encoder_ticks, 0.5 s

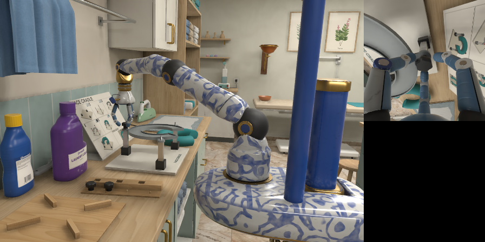R joints 21 57 -26 41 22 86 7, 599 -311 165, 0 0 -100, 71 -71 0, 38, tips 0 -27 146, 24 14 147, -23 13 146. Torso joints 590. Base. Camera 121 964 452, 16 -97 -20, -98 -17 2
2284,2695,1747,2514,2296,3021,2129,38,0,-27,146,24,14,147,-23,13,146,590,0,0,2048

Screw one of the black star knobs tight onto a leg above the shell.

2329,2674,1881,2525,2186,3002,1396,38,0,-27,146,24,14,147,-22,14,146,590,0,0,2048
